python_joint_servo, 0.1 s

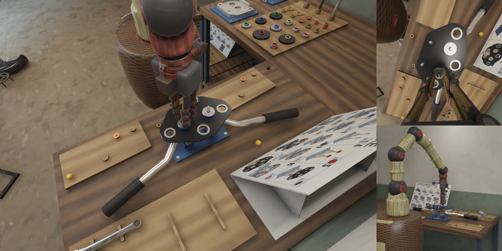R joints 12 -2 38 100 0 43 51, 496 -94 1002, -1 0 -100, 88 47 -1, 22. Torso joints 245. Camera 807 -197 1422, -54 20 -82, 43 90 -7
arm.servo_j([0.202, -0.032, 0.672, 1.747, -0.001, 0.758, 0.883])
arm.gripper.move(0.022)
torso.move(0.245)

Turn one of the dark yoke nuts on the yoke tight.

arm.servo_j([0.200, -0.036, 0.672, 1.753, -0.004, 0.748, 0.389])
